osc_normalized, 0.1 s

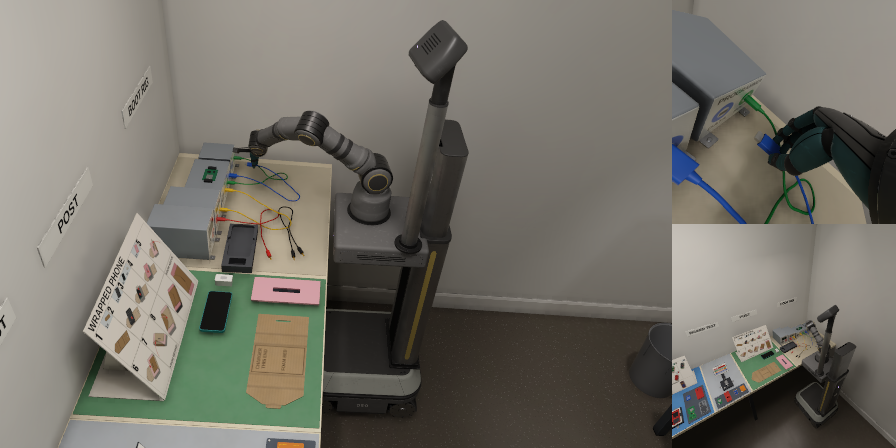R 484 -293 63, 10 -7 -99, -1 -100 7, 9, tips 12 27 104, 20 51 106, 5 46 104. Base. Camera 264 1514 1314, -5 -76 -65, -100 0 8

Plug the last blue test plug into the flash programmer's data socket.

[0.000, 0.000, 0.000, 0.000, 0.000, 0.000, 1.00, 0.000, 0.000, 0.000, 0.000, 0.000, 0.000, 0.000, 0.000, 0.000, 0.000, 0.000, 0.000]
